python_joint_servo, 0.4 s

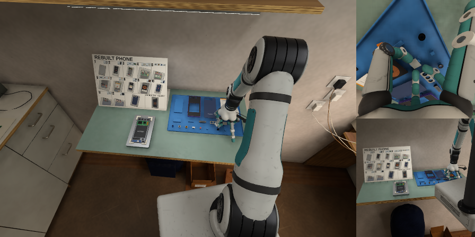R joints 21 41 107 0 30 -97, 541 -183 11, 2 -1 -100, 26 97 0, 30, tips 0 -23 132, 112 -37 130, 13 19 132, -13 19 132, -110 -36 132. Torso joints 818. Base. Camera 16 173 817, 60 -10 -80, -17 -99 0
arm.servo_j([0.368, 0.714, 1.873, 0.007, 0.528, -1.685])
arm.gripper.move(0.030)
arm.move_thumb(0.000, -0.023, 0.132)
arm.move_index(0.112, -0.037, 0.130)
arm.move_middle(0.013, 0.019, 0.132)
arm.move_ring(-0.013, 0.019, 0.132)
arm.move_little(-0.110, -0.036, 0.132)
torso.move(0.818)
base.move(0.000, 0.000, 0.000)

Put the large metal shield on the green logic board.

arm.servo_j([0.367, 0.714, 1.874, 0.007, 0.526, -1.684])
arm.gripper.move(0.027)
arm.move_thumb(0.000, -0.020, 0.133)
arm.move_index(0.113, -0.037, 0.129)
arm.move_middle(0.012, 0.017, 0.133)
arm.move_ring(-0.012, 0.016, 0.133)
arm.move_little(-0.113, -0.037, 0.128)
base.move(0.000, 0.000, 0.001)
